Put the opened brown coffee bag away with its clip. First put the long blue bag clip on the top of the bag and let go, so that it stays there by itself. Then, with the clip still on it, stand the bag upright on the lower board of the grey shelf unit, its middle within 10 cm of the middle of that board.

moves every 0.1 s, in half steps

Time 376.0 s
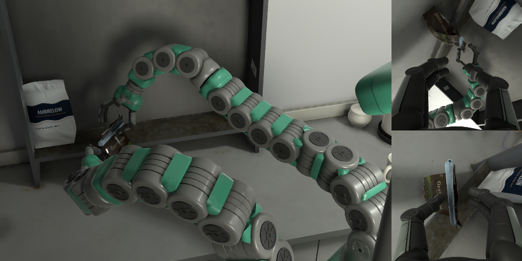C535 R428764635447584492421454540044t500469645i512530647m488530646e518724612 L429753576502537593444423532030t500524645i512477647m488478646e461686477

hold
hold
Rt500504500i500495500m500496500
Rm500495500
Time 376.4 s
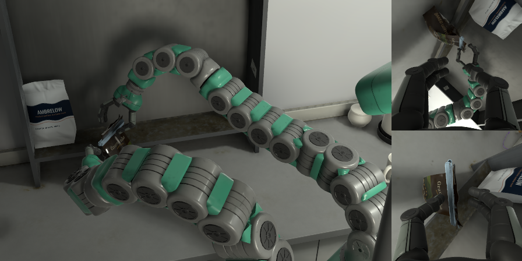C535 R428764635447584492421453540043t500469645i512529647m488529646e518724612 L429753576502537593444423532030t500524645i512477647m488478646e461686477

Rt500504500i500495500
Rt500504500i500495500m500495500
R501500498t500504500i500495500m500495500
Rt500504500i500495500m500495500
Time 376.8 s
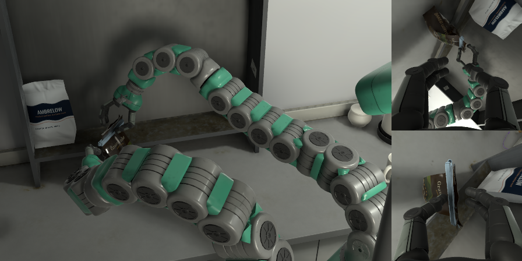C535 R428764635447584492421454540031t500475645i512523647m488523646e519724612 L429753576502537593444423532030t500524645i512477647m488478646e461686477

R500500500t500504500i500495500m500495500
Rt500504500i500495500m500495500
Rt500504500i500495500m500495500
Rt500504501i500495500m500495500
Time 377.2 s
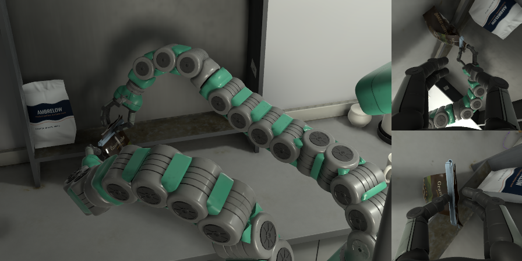C535 R428764635447584492421454540021t500479645i512517647m488517646e519724612 L429753576502537593444423532030t500524645i512477647m488478646e461686477

Rt500504501i500495500m500495500
Rt500504500i500495500m500495500
Rt500505500i500495500m500495500
Rt500506500i500495500m500495500
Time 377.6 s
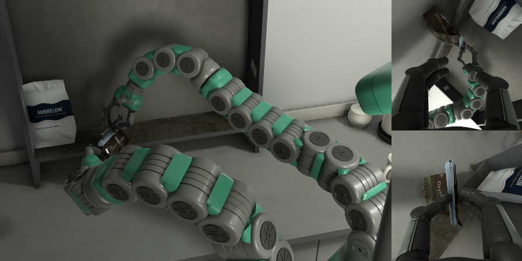C535 R428764635447584492421454540010t500484646i512512647m488512647e519724612 L429753576502537593444423532030t500524645i512477647m488478646e461686477

Rt500505500i500495500m500495500
Rt500505500i500494500m500495500
Rt500505500i500494500m500495500
Rt500505500i500494500m500495500
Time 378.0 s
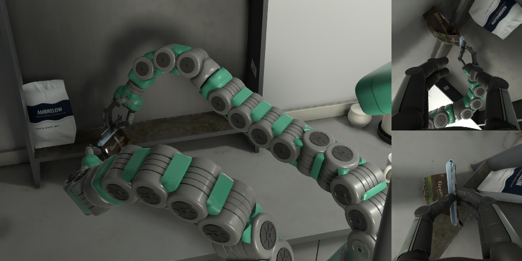C535 R428764635447584492421454540000t500490646i512506647m488506647e519724612 L429753576502537593444423532030t500524645i512477647m488478646e461686477

Rt500505500i500494500m500495500
Rt500506499i500495499m500495499
Rt500505498i500495498m500497499
Rt500515493i500487494m500489495
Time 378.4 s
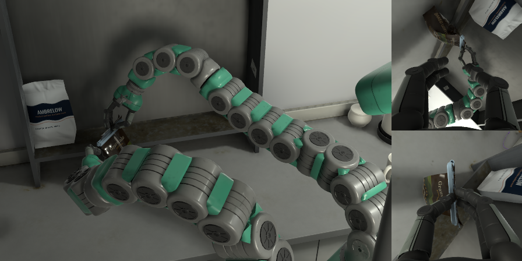C535 R428764635447584492421454540000t500491647i512505648m488504648e519724612 L429753576502537593444423532030t500524645i512477647m488478646e461686477

Rt500524486i500480489m500482490
Rt500528483i500476487m500478488
hold
Ri500477487
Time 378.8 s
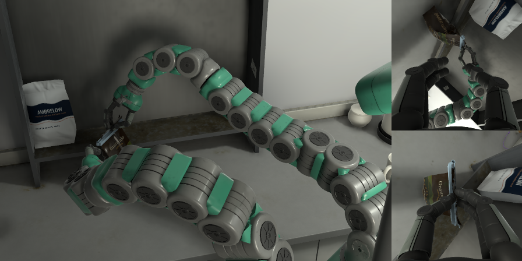C535 R428764635447584492421454540000t500492646i512504648m488504647e519724612 L429753576502537593444423532030t500524645i512477647m488478646e461686477

hold
hold
hold
hold
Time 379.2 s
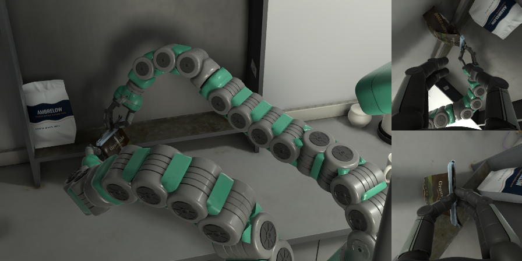C535 R428764635447584492421454540000t500492646i512504648m488504647e519724612 L429753576502537593444423532030t500524645i512477647m488478646e461686477

R501502498
hold
R500500500
hold
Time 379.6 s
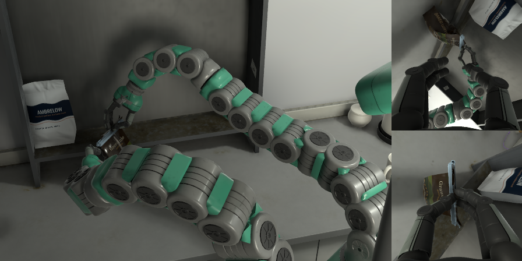C535 R428764634447584492421454540000t500492646i512504648m488504647e519725612 L429753576502537593444423532030t500524645i512477647m488478646e461686477

hold
hold
hold
hold
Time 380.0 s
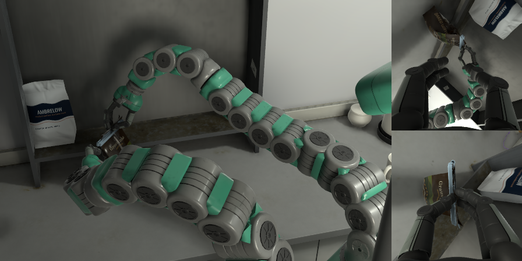C535 R428764634447584492421454540000t500492646i512504648m488504647e519725612 L429753576502537593444423532030t500524645i512477647m488478646e461686477

hold
hold
hold
hold
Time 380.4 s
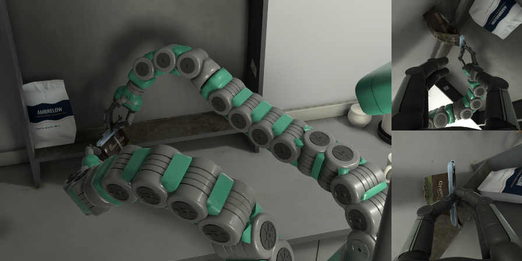C535 R428764635447584492421454540000t500493646i512504648m488504647e519725612 L429753576502537593444423532030t500524645i512477647m488478646e461686477

hold
R500498500
R501494493499500502500e508490499
R502490486500502503500e518472491
R503488481502506501500e522452480
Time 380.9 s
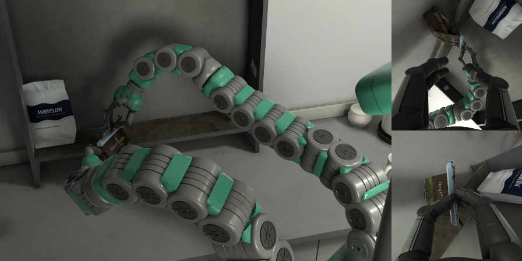C535 R428763633446584493422453541000t500493646i512504648m488504648e521722611 L429753576503537593444423532030t500524645i512477647m488478646e461686477

R504488483500510500500e520440470
R507476485502514501500
R507468485502516501500
R504452483503518503500
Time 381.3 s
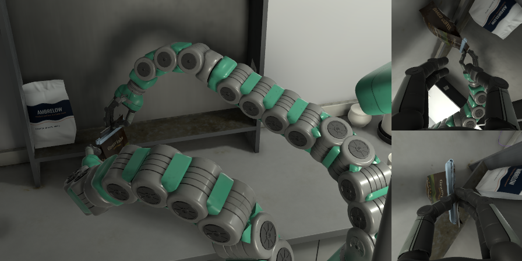C535 R429758629445583499426452548000t500493646i512504648m488505648e524708603 L429753576503537593444423532030t500524645i512477647m488478646e461686477

R507444485503520503500
R507434485503522503500
R512434489503524503500
R514430496503526503500
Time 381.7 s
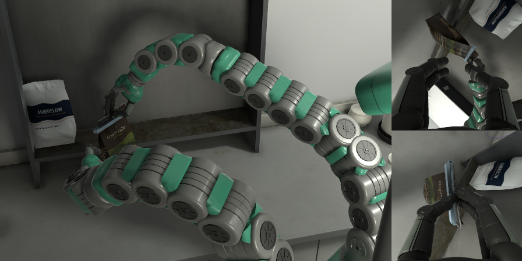C535 R431745627444582510436449558000t500493646i512504648m488505648e527694592 L429753576503537593444423532030t500524645i512477647m488478646e461686477

R517430501504526501500
R522438505504526501500
R526446506504528501500
R531456516503528503500
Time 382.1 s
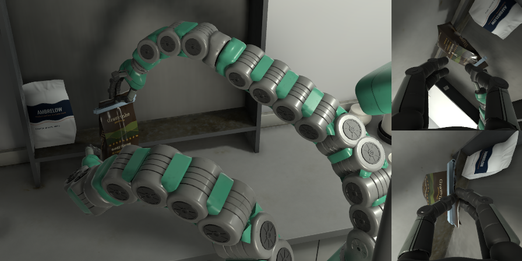C535 R436732628446581524450447569000t500493646i512504648m488505648e529684583 L429753576503537593444423532030t500524645i512477647m488478646e461686477

R532466524505526504500
R534484537504526501500
R536494544504526501500
R536498554503522503500
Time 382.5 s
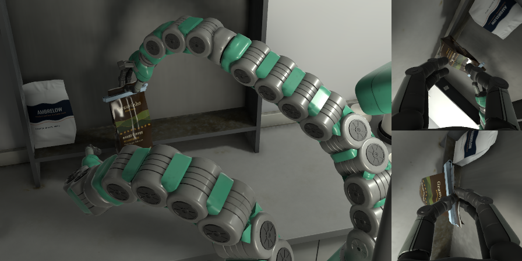C535 R443728636450579536466444575000t500493646i512505648m488505648e532679579 L429753576503537593444423532030t500524645i512477647m488478646e461686477

R532498561503520503500
R524500570504518501500
R519498574503514500500
R513498574502512501500
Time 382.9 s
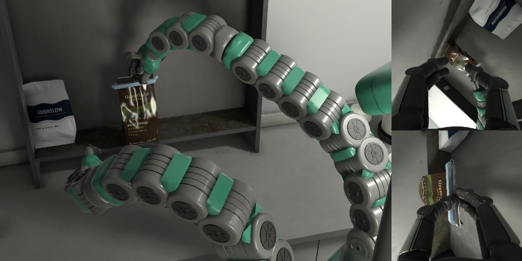C535 R449727651455578544476442578000t500493646i512505648m488505648e533682587 L429753576502537593444423532030t500524645i512477647m488478646e461686477

R507502569502510501500
R505498559
R504502548502502501500
R499502538502502501500e491542542
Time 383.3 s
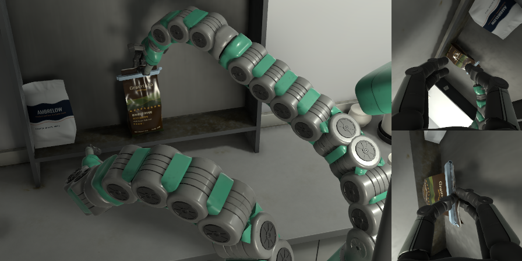C535 R451728665456577546481442579000t500493646i512505648m488505648e532691599 L429753576502537593444423532030t500524645i512477647m488478646e461686477

R498506530
R498512521
R498516509
R499518504
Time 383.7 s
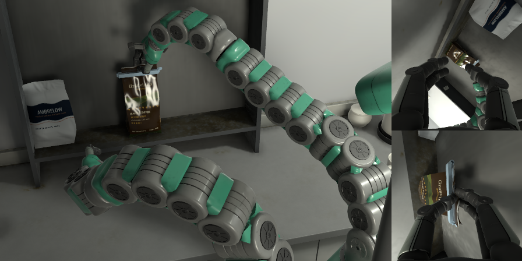C535 R450730669457577546481442579000t500493646i512505648m488505648e530697604 L429753576502537593444423532030t500524645i512477647m488478646e461686477

R500518503
R500516500
R501510498
R500506503
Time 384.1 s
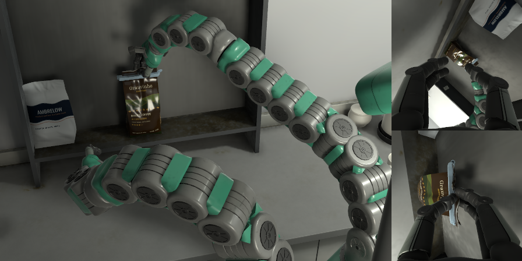C535 R450733670457577547481442579000t500493646i512505648m488505648e531696603 L429753576502537593444423532030t500524645i512477647m488478646e461686477

R498504506
R496504507
R498504509
R499504507
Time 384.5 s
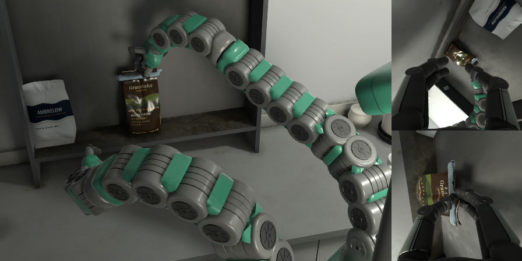C535 R450734671457577547481442579000t500493646i512505648m488505648e530698604 L429753576502537593444423532030t500524645i512477647m488478646e461686477

hold
hold
hold
hold
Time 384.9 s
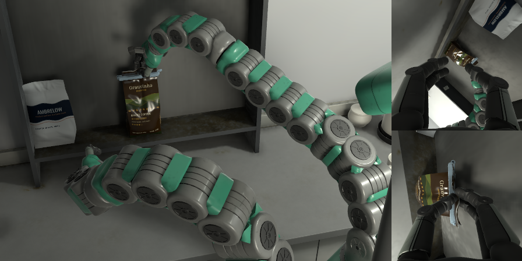C535 R450734672457577547481442579000t500493646i512505648m488505648e530698605 L429753576502537593444423532030t500524645i512477647m488478646e461686477

hold
hold
hold
hold
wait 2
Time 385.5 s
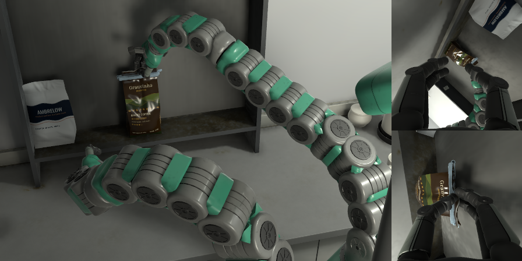C535 R450734672457577547481442579000t500493646i512505648m488505648e530698605 L429753576502537593444423532030t500524645i512477647m488478646e461686477

hold
hold
hold
Rt500524486i500478488m500479489
Rt500512492i500490493m500491493
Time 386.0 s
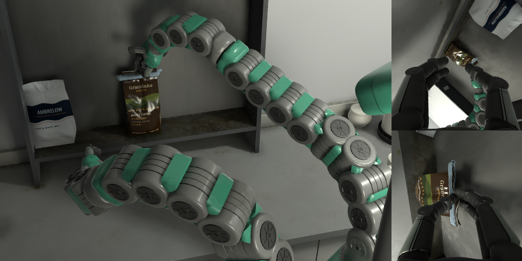C535 R450734672457577547481442579000t500493646i512505648m488505648e530698605 L429753576502537593444423532030t500524645i512477647m488478646e461686477

Rt500494498i500508497m500508497
Rt500485500i500516498m500516499
Rt500483501i500517499m500517500
Rt500487502i500513501m500512501
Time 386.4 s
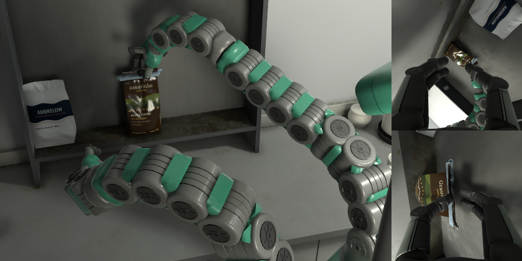C535 R450734672457577547481442579018t500482645i512517646m488517646e530698605 L429753576502537593444423532030t500524645i512477647m488478646e461686477

Rt500495501i500505501m500504501
hold
Rt500501500i500499500
hold
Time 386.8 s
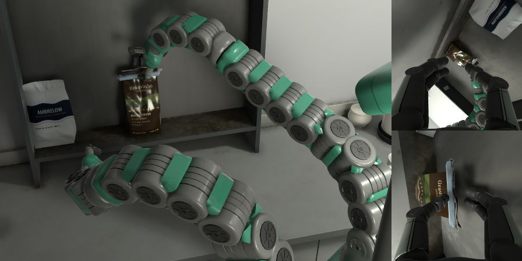C535 R450734672457577547481442579027t500477646i512522647m488521647e530698605 L429753576502537593444423532030t500524645i512477647m488478646e461686477

hold
hold
hold
hold
R503494497
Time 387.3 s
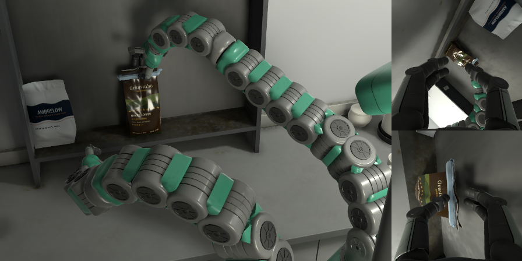C535 R450734672457577547481442579026t500478646i512521647m488521647e530698605 L429753576502537593444423532030t500524645i512477647m488478646e461686477

R506476492
R514460483e511480493
R526450472498500499500e524458481
R536450467
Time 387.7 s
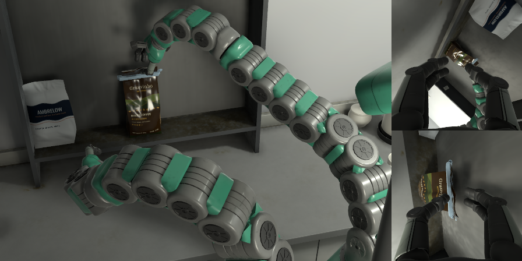C535 R453727668457577546481442579026t500478645i512521647m488521647e533693602 L429753576503537593444423532030t500524645i512477647m488478646e461686477

R541460461496498499500e541436461
R545482462494498498500e542444462
R548486462494498498500
R549488458494498498500
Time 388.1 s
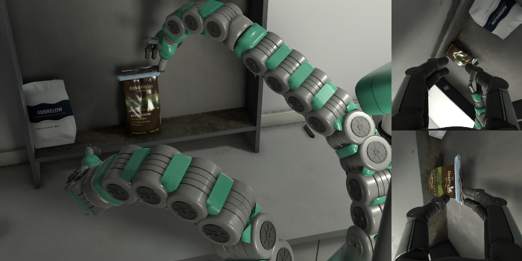C535 R463721660457579544479444580026t500478645i512521647m488521647e542679592 L429753576503537593444423532030t500524645i512477647m488478646e461686477

R553488453493498496500
R557486451493498496500
R557484451493498496500
R553486456493498496500
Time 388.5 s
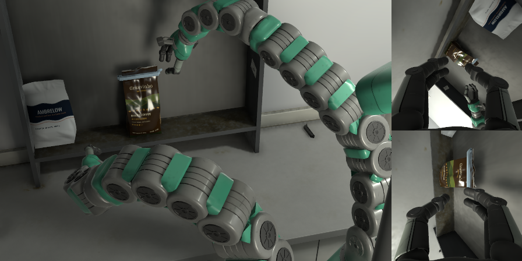C535 R475718649458582539477448583026t500478645i512521647m488521647e550667578 L429753576503537593444423532030t500524645i512477647m488478646e461686477

R544488461493498496500
R528494476
hold
hold
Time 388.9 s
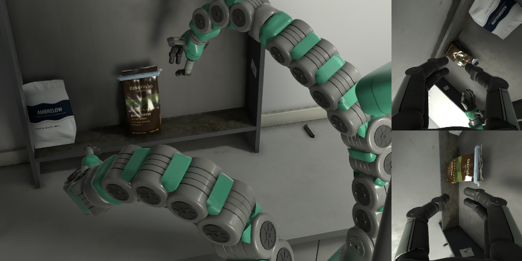C535 R482717643458583536476451584026t500478645i512521647m488521647e555662573 L429753576503537593444423532030t500524645i512477647m488478646e461686477

hold
hold
hold
hold
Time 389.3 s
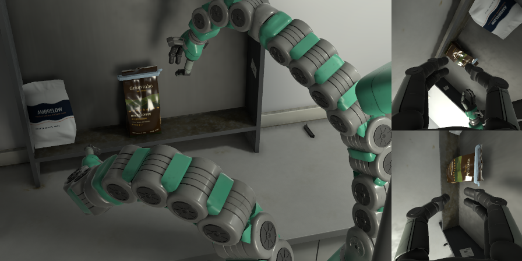C535 R482717644459583536476451584026t500478645i512521647m488521647e554662573 L429753576502537593444423532030t500524645i512477647m488478646e461686477

hold
hold
hold
hold
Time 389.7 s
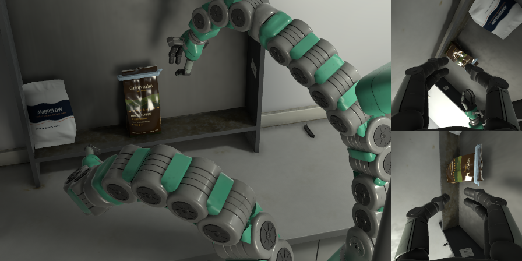C535 R482717644459583536476451584026t500478645i512521647m488521647e554662573 L429753576502537593444423532030t500524645i512477647m488478646e461686477

hold
hold
hold
hold
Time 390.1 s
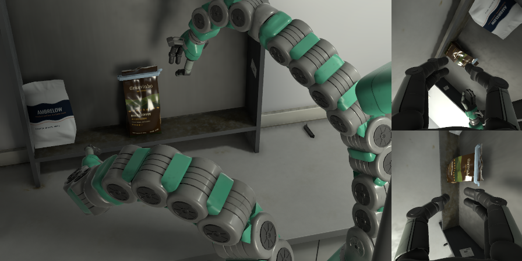C535 R482717644459583536476451584026t500478645i512521647m488521647e554662573 L429753576502537593444423532030t500524645i512477647m488478646e461686477

done
